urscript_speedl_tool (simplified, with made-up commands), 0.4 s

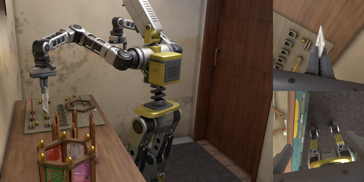R -117 302 1768, 0 100 0, 72 0 69, 110. L -432 397 1224, 0 100 0, -81 0 -59, 3. Base. Camera 633, 1 30 95, 100 -3 0

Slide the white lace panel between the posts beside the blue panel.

right: speedl(in_tool([0.000, 0.000, 0.000, 0.00, 0.00, 0.00]), a=5)
right: rq_move(0)
left: speedl(in_tool([0.187, -0.067, -0.109, -0.01, 0.00, -0.47]), a=5)
left: rq_move(246)
set_base([0.000, 0.000, 0.000])
